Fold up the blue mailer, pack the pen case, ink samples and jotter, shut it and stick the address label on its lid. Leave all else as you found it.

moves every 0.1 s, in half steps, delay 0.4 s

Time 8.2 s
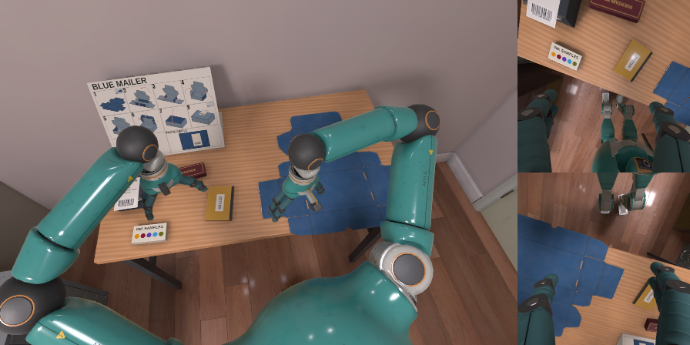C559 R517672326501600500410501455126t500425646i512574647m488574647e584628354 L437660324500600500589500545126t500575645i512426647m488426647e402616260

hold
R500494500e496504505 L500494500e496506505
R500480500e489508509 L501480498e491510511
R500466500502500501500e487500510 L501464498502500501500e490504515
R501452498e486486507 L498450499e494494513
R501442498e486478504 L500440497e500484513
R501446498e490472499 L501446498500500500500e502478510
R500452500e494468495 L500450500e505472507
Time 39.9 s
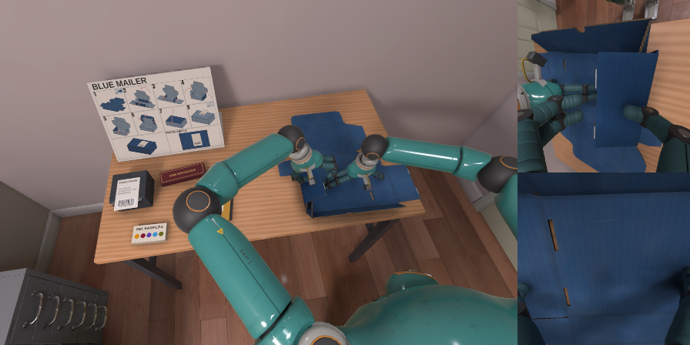C559 R573722367499600505401500488126t500398625i512603628m488603628e641654333 L534693357542591504410542491051t500534632i512465634m488466634e462624301

Rm500499499 L459524499500500503500
Rt500509508m500499498 L456508499
Rm500500497 L453482499t500499500
Rm500500496 L449454507
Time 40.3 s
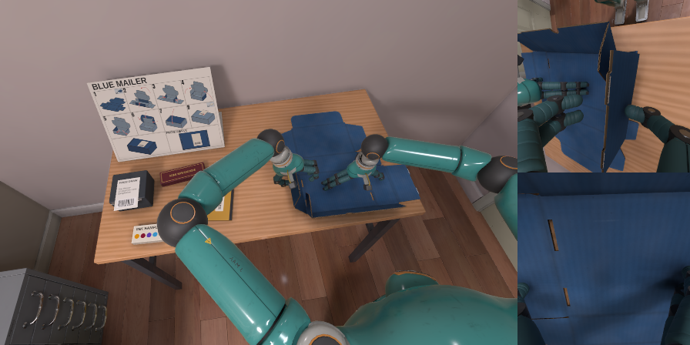C559 R573722367499600504401500488126t500398625i512602628m488603629e641654333 L520696355540592504409540491054t500536633i512465634m488466634e455625294

Rt500510508m500500495 L452436519499500502500
Rm500503493 L467452551498500509500e526476525
Rm500505491 L488486587497500519500
Rt500510508m500506489 L504514606496500523500
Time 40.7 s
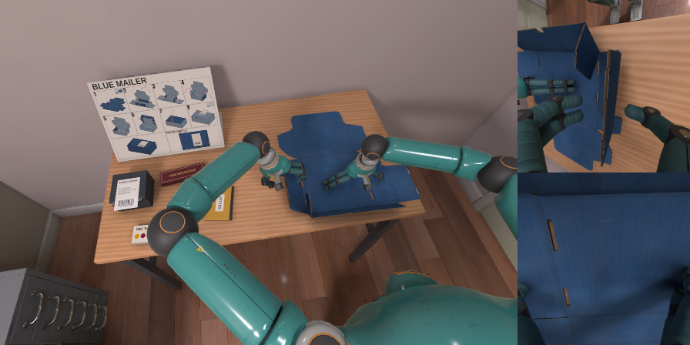C559 R573722366499600505401500488126t500397625i512602629m488602629e641654333 L511695355539592504409539491053t500536633i512465634m488466634e452625291

Rm500507487 L508530607495500525500
Rm500503495 L512556579499500523500
Rm500497502 L517588541500498518500
Rt500511508m500495504 L518608516498498514500e542544525
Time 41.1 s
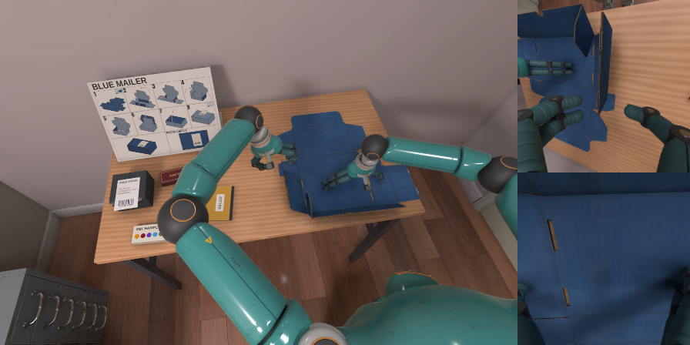C559 R573722366499600505401500488126t500397625i512602629m488604628e641654333 L505687368531595503405531490053t500535633i512465634m488466634e457621296

L519608506500500513500e534544519
Rm500499500 L514578502e519532511
Rt500511508m500500499 Le506514502
Rm500500498 L500506503
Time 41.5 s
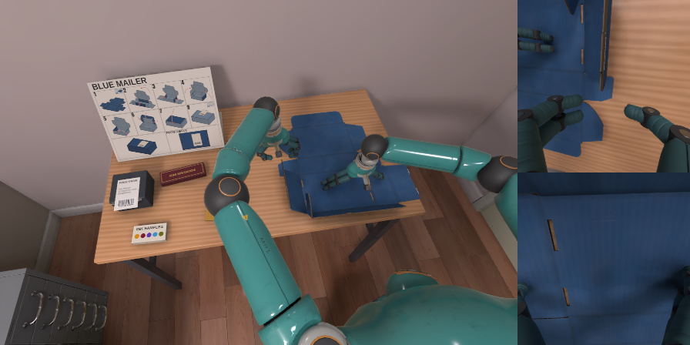C559 R573722366499600504401500488126t500398625i512602629m488604628e640654333 L508701382517599501402517490053t500535633i512465634m488466634e476629310

Ri500493505m500500497
Rm500500496
Rm500500495
Rm500502493 L500506503
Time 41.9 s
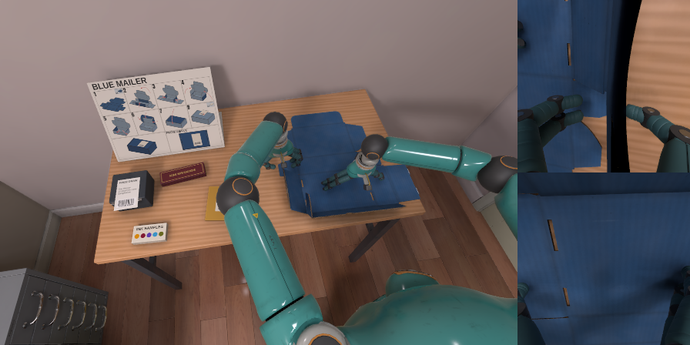C559 R573722366499600504401500488126t500398625i512602629m488603629e641653333 L510713382512599501401513490053t500535633i512465634m488466634e481635313

Rm500504491 L507518504
Rm500505489 L512530505
Rm500506488 L515534505
Ri500494505m500501497 L513530506500502500500
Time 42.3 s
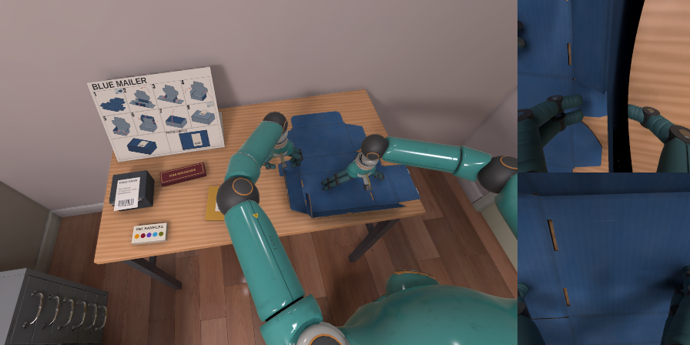C559 R573722366499600504401500488126t500398625i512602629m488603628e641653333 L510713382512599501401512490053t500535633i512465634m488466634e481636313

Rm500497502 L515518505
Rm500496503 L516510503
Rm500498501 L519510503t500501501
Rm500499500 L521506503
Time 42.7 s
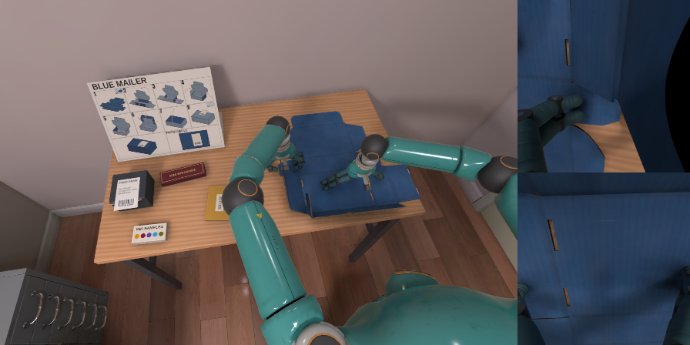C559 R573722366499600504401500488126t500398625i512602629m488607624e640653333 L513719382512599501401512490053t500535633i512465634m488466634e483639314

Ri500492506m500499499 L519500503
Rm500499498 L517490501t500495501
Rm500499498 L517478501
Rm500499497 L521466503t500491499
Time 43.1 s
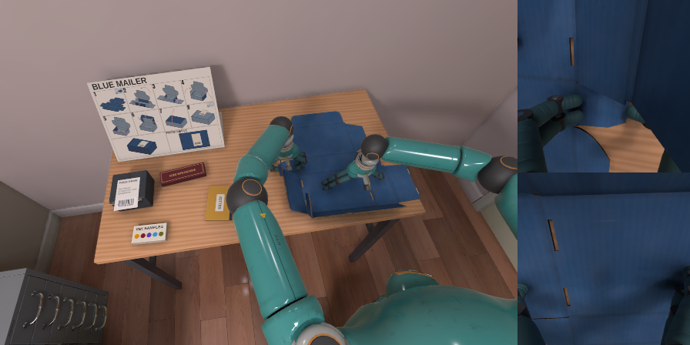C559 R573722366499600504401500488126t500398625i512603628m488603628e640653333 L515719383511599501401511490057t500539632i512465634m488466634e486640315

Rm500500496 L529456503500500494500t500489498
Rm500502494 L539456504501500493500t500487497e506472502
Rm500504492 L547460506499500492500t500485496e512476505
Rm500505490 L556468506499502492500t500483496e518486507
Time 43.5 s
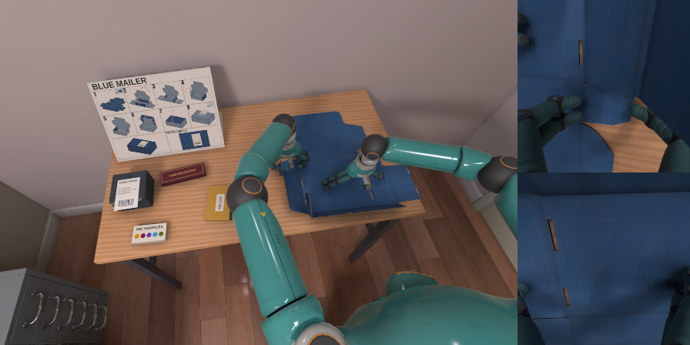C559 R573722366499600504401500488126t500398625i512602628m488603628e641653333 L516716383511599501401511490060t500543635i512465634m488466634e485639315

Rm500506488 L564480505501502490500t500482496e520494507
Rm500503494 L571490506500502487500t500481497e525500508
Rm500498501 L569510506500502487500t500485498
Rm500496503 L556516506499500489500t500496501
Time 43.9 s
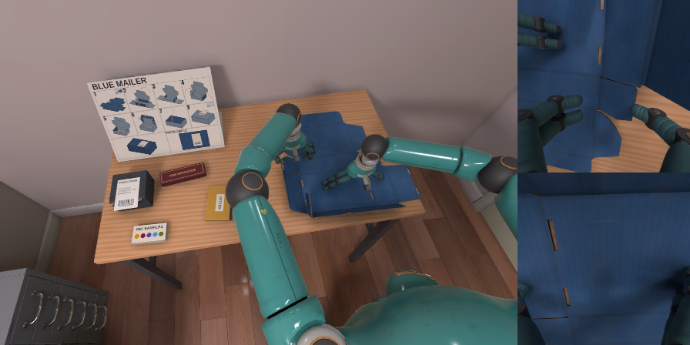C559 R573722366499600504401500488126t500398625i512602628m488605627e641654333 L522705384514599502401514490061t500543634i512465634m488466634e487632316

Rt500510508m500497502 L550514506500500487500t500502502
L549518508501500483500t500505503
Rm500499499 L542530507501500483500t500506502
Rm500500498 L532542506501500483500t500507502
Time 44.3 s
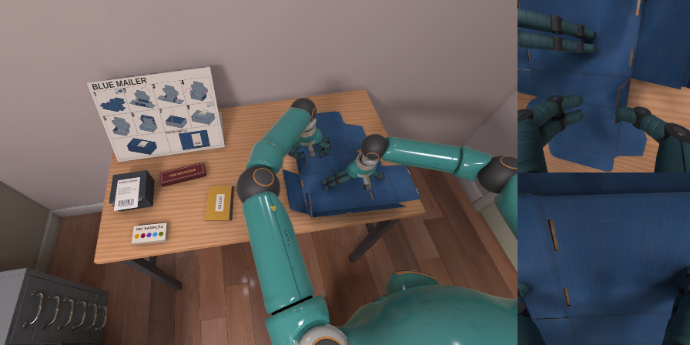C559 R573722366499600504401500488126t500398625i512603628m488604628e640654333 L536703385520598502403520491041t500523629i512465634m488466634e493633318

Rm500500497 L520550504502500486500t500507501
Rm500500497 L512548502502500488500t500507501
Rm500500496 L506528502501500493500t500506501
Rm500502494
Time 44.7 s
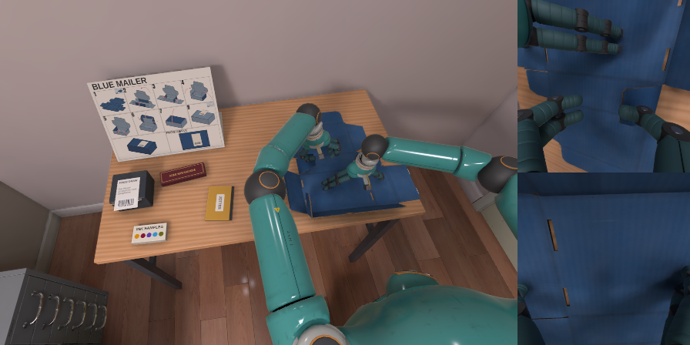C559 R573722366499600504401500488126t500398625i512602629m488603629e641654333 L545708385530595503405531491046t500528631i512465634m488466634e495637318

Rm500504492 Lt500504501
Rt500511509m500505490
Rm500507488 L493500502
Rm500504494 L476482500504500501500e467476496
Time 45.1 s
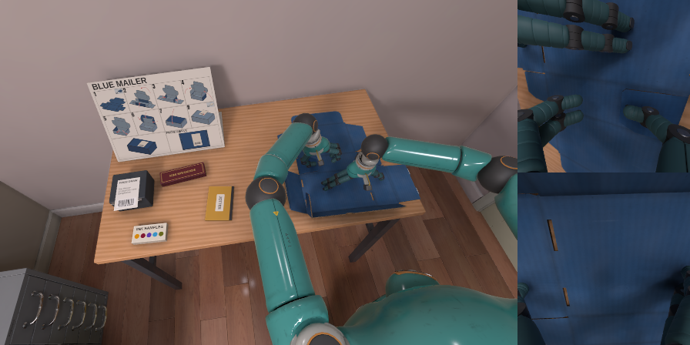C559 R573722366499600504401500488126t500398625i512602629m488603629e641653333 L547715386537593503408537491052t500534632i512465634m488466634e496644318

Rm500498501 L462466499508500499500e444464486
Rm500496504 L453462497511500496500t500501501
Ri500494505m500497502 L449468496512500495500
Rm500499500 L444484494511500496500t500498500
Rm500499499 L443498502511500496500
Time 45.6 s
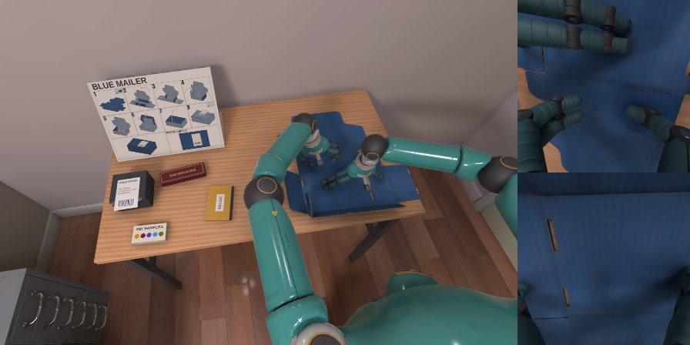C559 R573722366499600504401500488126t500398625i512602629m488607624e641654333 L545713386537593505407537492054t500537632i512465634m488466634e493642317

Rm500500498 L453506521514502496500
Rm500500497 L468510544517502496500
Rm500500497 L479512558517500496500
Rt500512508m500500496 L495514559517500496500e530520515
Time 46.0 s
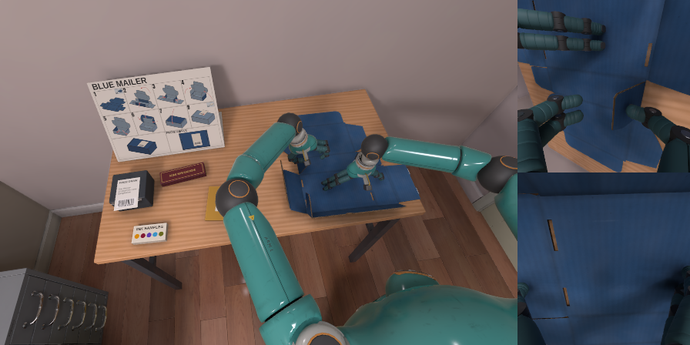C559 R573722366499600504401500488126t500398626i512602628m488603629e641654333 L534706384539591513408540495055t500537633i512465634m488466634e478637312

Rm500501494 L524512539
Ri500493506m500503492 L545506515
Rm500504491 L534498487
Rt500511508m500505489 L512486471497500500500
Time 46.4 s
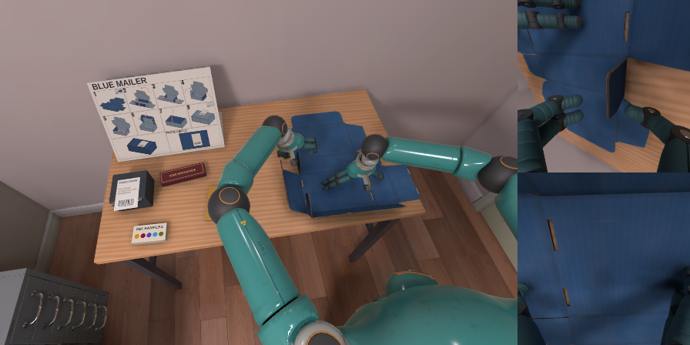C559 R573722366499600504401500488126t500398626i512603628m488603628e641654333 L527707392542588523410543501053t500536633i512465634m488466634e476641311

Rm500506488 L500474466490500499500
Rt500510508i500491507m500503494 L503472466486500498500
Rm500497502 L506474465486500498500
Ri500490508m500495505 L504476461483500499500
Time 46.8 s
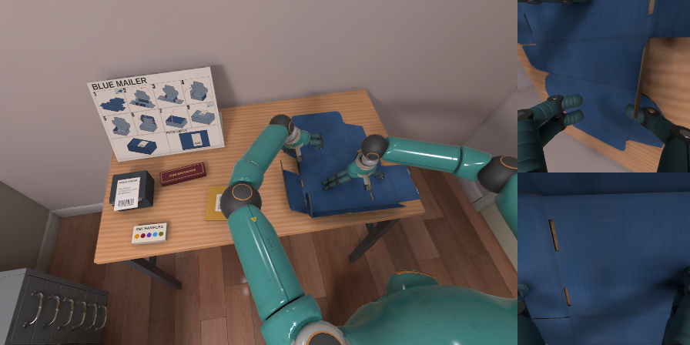C559 R573722367500600504401500488126t500399626i512604627m488605627e640653333 L533708396543586527410544503053t500536633i512465634m488466634e481642313

Rt500510508m500496503 L505480457480500499500t500499499
Rm500498501 L506488456481500497500e487480494
Rm500499500 L506496453483500499500
Rm500499499 L505502451483498499500
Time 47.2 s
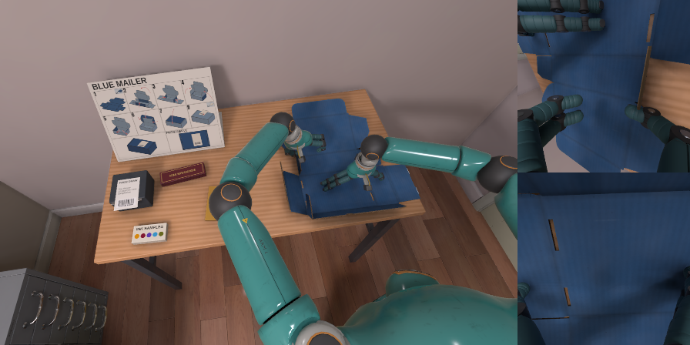C559 R573722366500600504401500487126t500398626i512603628m488605627e640653333 L533701388544588520411545500054t500536633i512465634m488466634e475636310

Ri500490507m500499498 L505508451486498498500t500501501
Rm500499497 L505514454490500499500
Rm500499496 L503520460t500502502
Rm500501495 L503524469t500503502
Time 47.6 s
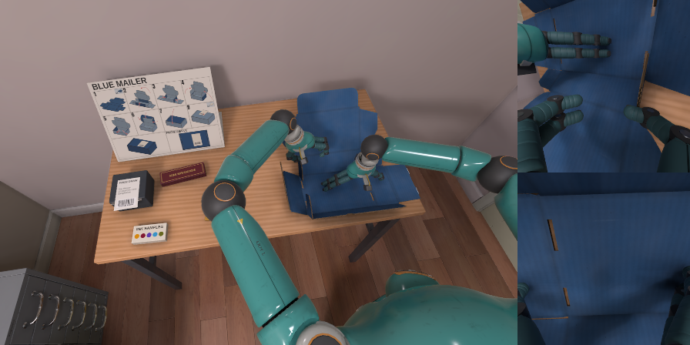C559 R573722366499600504401500487126t500398625i512603628m488603628e641654333 L535697378545589509411545495052t500534632i512465634m488466634e472632309

Rm500503492 L501528480
Ri500492506m500505490 L501532490t500505502
Rm500506488 Lt500506503
Rm500503493 L497522503497500497500t500508504
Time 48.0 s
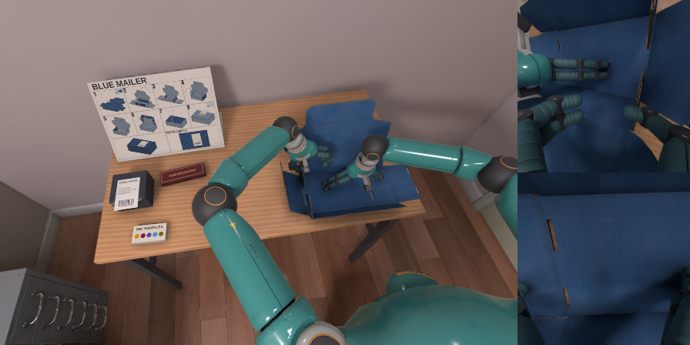C559 R573722366499600504401500487126t500398625i512602629m488603629e641654333 L535698370545589505411545492051t500533631i512465634m488466634e468632306

Rm500498501 Lt500509504
Rm500496503 Lt500510504
R504524498m500497502 Lt500511504
R504516501m500499500 Lt500512504
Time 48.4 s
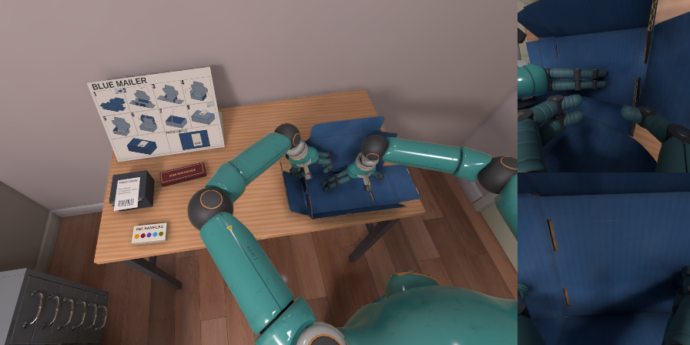C559 R573722366499600504401500487126t500398625i512602629m488606626e640654333 L536701366544590505411544492048t500530630i512465634m488466634e467632305

R506504502m500500498
R509486502m500501497 Lt500513505
R516462500499504502500i500494505m500502495 Lt500514505
R531432495499510504500t500504503i500499501m500503496 Lt500514505
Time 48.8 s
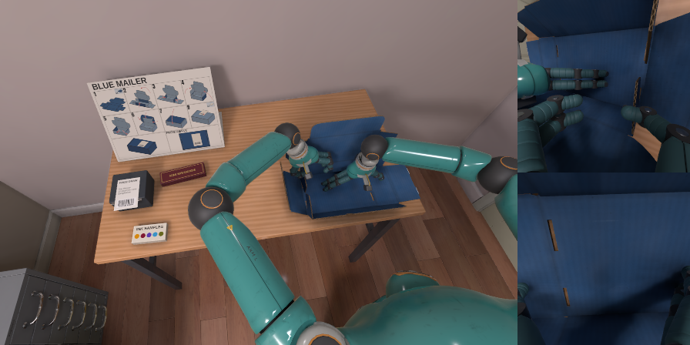C559 R573722366499600504401500487126t500398625i512602629m488603629e640654333 L536700366544590505411544491048t500531630i512465634m488466634e467632306

R552420492496516507500t500494495i500506496m500502497 Lt500514505
R576434494492522512500t500491493i500507495e589462482
R593452498491526516500t500492493 Lt500513504
R599460501490528518500t500495496
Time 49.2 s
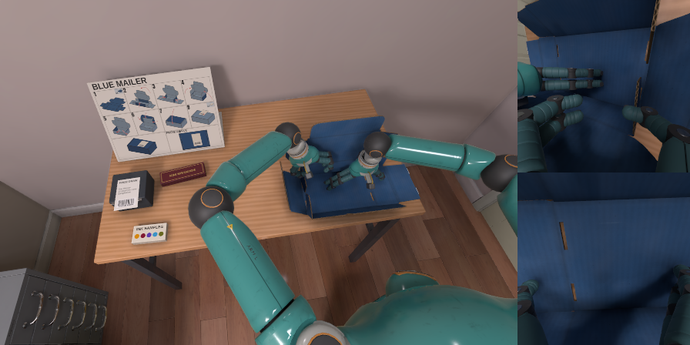C559 R575717366499600504401500488126t500407633i512595634m488600631e643652333 L536700367544590505411544491050t500533631i512465634m488466634e467632306

R594466501489528519500i500501499
R580478502486530520500
R564488505486530520500 Lt500512503
R552496507486528520500
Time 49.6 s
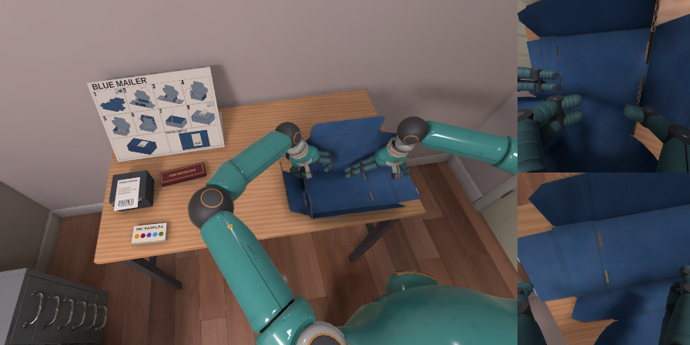C559 R593701364489599501401489506126t500400627i512602630m488599632e668643327 L536700367544590505411544491052t500535632i512465634m488466634e467632306

R544502506484528518500
R540506508483528520500
R538506508483528520500
R536508507484526518500e530498471
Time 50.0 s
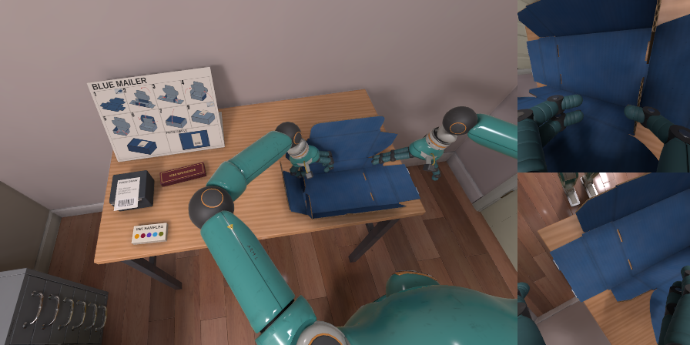C559 R608696363475597497406477527126t500398626i512602629m488599633e680642319 L536700367544590505411544491053t500535632i512465634m488466634e467632306

R532510506483526520500
R526512506483528520500 L493526502
R522512505483528520500
R516514506483526520500 Lt500511503
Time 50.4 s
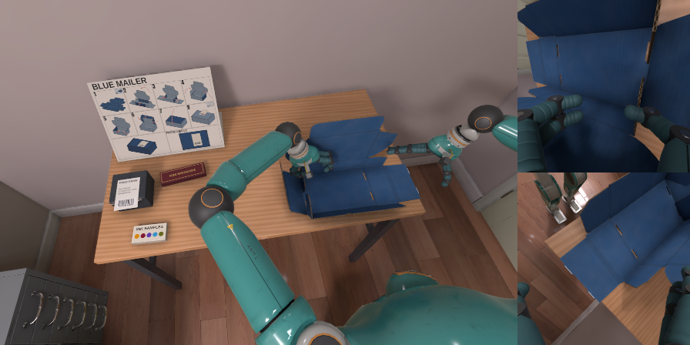C559 R618696364458590492421468552126t500398626i512602629m488599633e690642310 L536700367544590505411544491053t500535631i512465634m488466634e467632306

R509516505482524521500
R499520504480524520500
R490522502480524520500
R482524500479522522500
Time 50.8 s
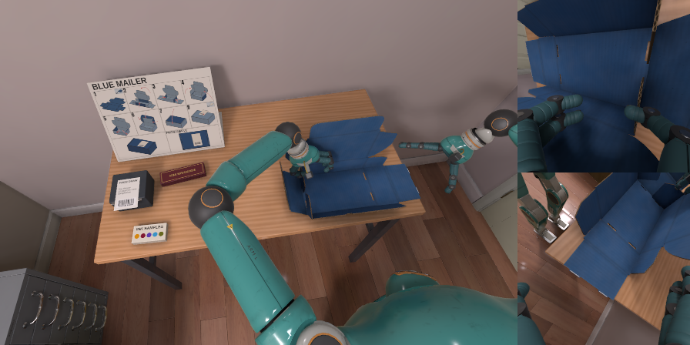C559 R623698364445583492436464568126t500398626i512602629m488599633e693643306 L536700367544590505411544491053t500535631i512465634m488466634e467632306

R474528499479522522500
R469530500479522522500
R467530498478522523500 Lt500512504
R467528498478522523500
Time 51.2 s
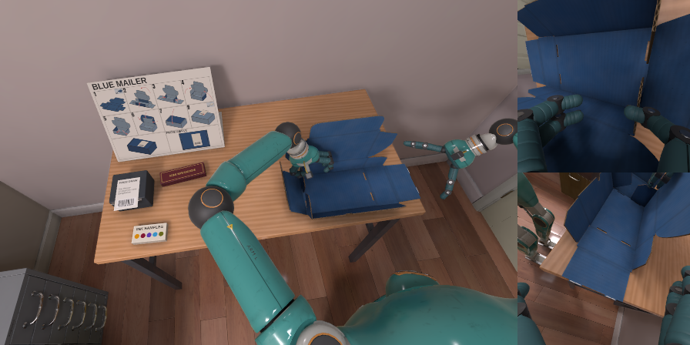C559 R622702365430571493459467585126t500398626i512602629m488599633e695649303 L536700367544590505411544491052t500535631i512465634m488466634e467632306

R466528500477522520500
R464530499477520520500e492534494
R470526498480518520500
R484516500
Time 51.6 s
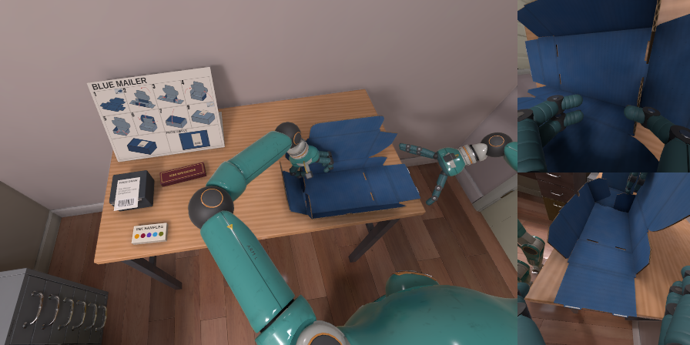C559 R615707364418557495479477595126t500398626i512602629m488599633e694658301 L536700367544590505411544491052t500535631i512465634m488466634e467632306

R495506503497504503500
hold
hold
hold
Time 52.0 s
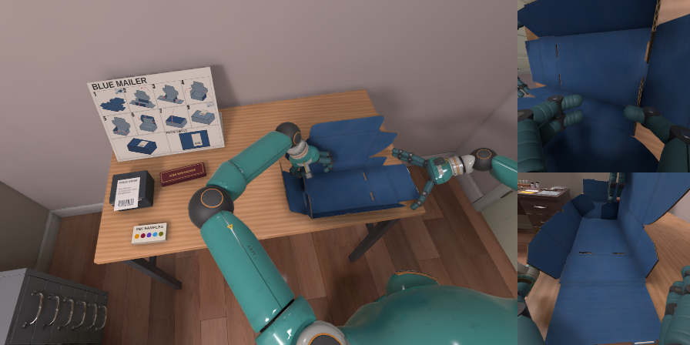C559 R609712363411545500494488599126t500398626i512602629m488599633e693663300 L536700367544590505411544491052t500535631i512465634m488466634e467632306

hold
R499504504
hold
R497504503
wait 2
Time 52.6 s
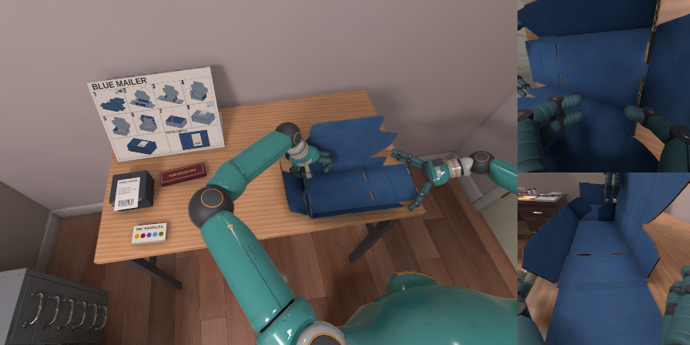C559 R609712363410543501496489599126t500398626i512602629m488599633e693664300 L536700367544590505411544491052t500535631i512465634m488466634e467632306

R474506499500498500500
R453510494500494500500 Lt500512505
R449510488498494499500
R459506481497494500500
R479502466496492499500
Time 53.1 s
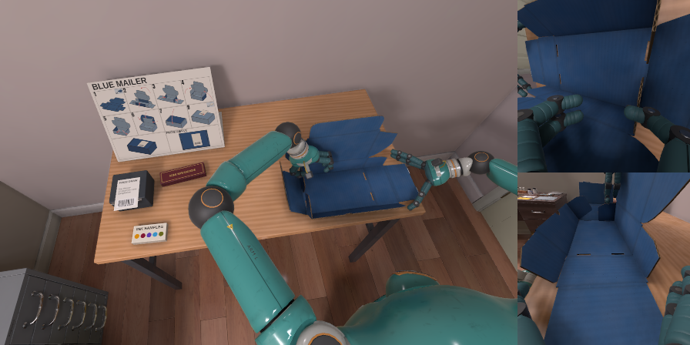C559 R608713363410543501496489599126t500398626i512602629m488599633e693664300 L536700367544590505411544491052t500535631i512465634m488466634e467632306

R493500452494490500500m500503496e513486490
R491498445496484499500m500504495e511488493
R483500449498482499500m500505493e503496497 Lt500511504
R471502457498484499500m500505492e493504505
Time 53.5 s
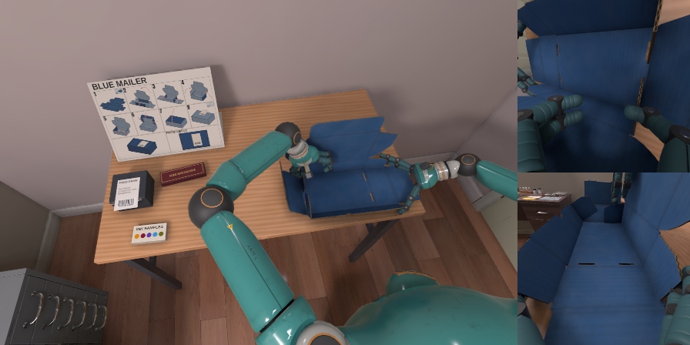C559 R599714359410543496491490599126t500398625i512603628m488600631e690667302 L536700367543590505410544491052t500535632i512465634m488466634e467632306

R465502470499488502500m500504495e489504509
R490502499500500500500i500498501m500502497e499502502
R521500531500514500500m500501498e509496492 Lt500511503
R528500553498520499500
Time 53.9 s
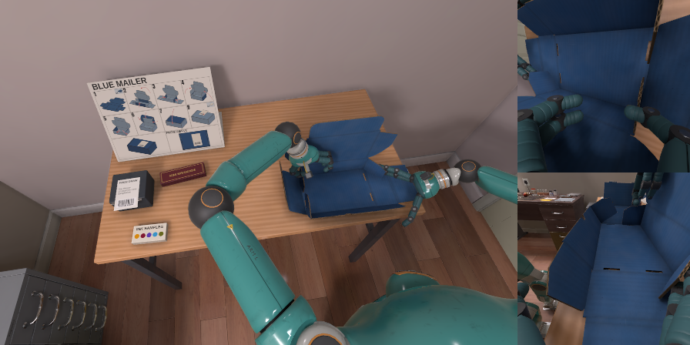C559 R596713348411544487482492598126t500398625i512604628m488601631e692665300 L536700367543590505410544491053t500535632i512465634m488466634e467632306

R518498562497518500500
R509494566497518500500
R505494568496518499500i500502499
R504494569496518499500
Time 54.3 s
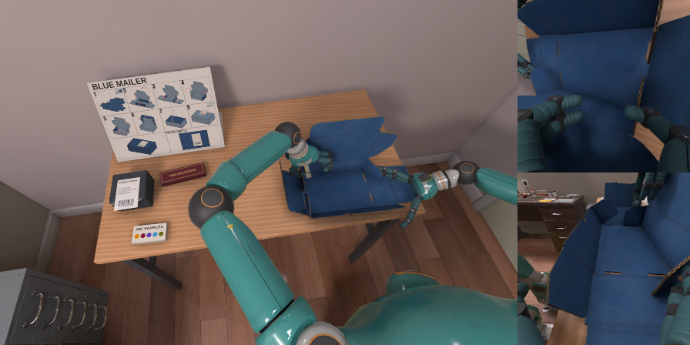C559 R596714349411544490485493599126t500398625i512601629m488600632e692665300 L536700367543590505410544491052t500535632i512465634m488466634e467632306

R501496567497518500500i500501499
R485494561499522502500 Lt500510504
R470492553500528500500e489490517
R453492533498528499500
